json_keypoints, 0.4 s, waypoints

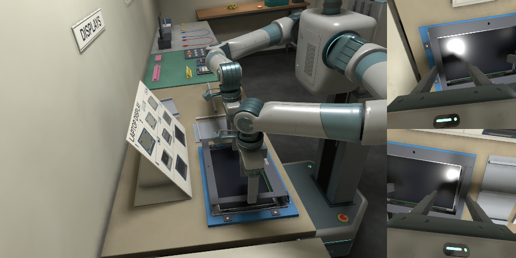R 485 247 67, -1 7 -100, 0 -100 -7, 91. L 485 488 66, 0 -8 -100, 0 -100 8, 91. Base. Camera 620 1050 660, 1 -84 -55, -99 6 -11
{"right": {"points": [485.8, 239.5, 186.5, 484.9, 302.7, 70.4, 485.2, 192.0, 63.1]}, "left": {"points": [485.4, 497.9, 186.0, 485.3, 432.8, 71.0, 485.5, 543.0, 61.8]}, "base": [0.0, 0.0, 0.000]}

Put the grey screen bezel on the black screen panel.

{"right": {"points": [486.4, 253.8, 166.7, 485.9, 318.7, 51.7, 486.5, 208.9, 42.6]}, "left": {"points": [486.3, 510.0, 166.3, 486.5, 445.0, 51.5, 486.7, 554.5, 42.1]}, "base": [0.0, -0.1, 0.000]}
